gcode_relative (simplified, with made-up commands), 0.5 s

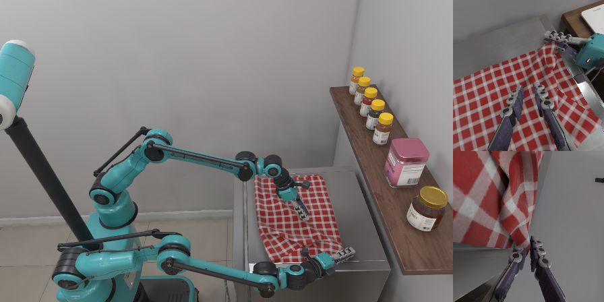R 980 -48 876, 84 48 -24, 23 9 97, 7. L 834 88 948, 47 -17 -87, -20 -98 9, 22. Camera 648 -742 2005, -8 76 -65, 100 3 -9

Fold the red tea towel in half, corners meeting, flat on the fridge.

T1 G91 G1 X3.9 Y-16.0 Z0.6 A0.0 B0.0 C0.0 S12.7
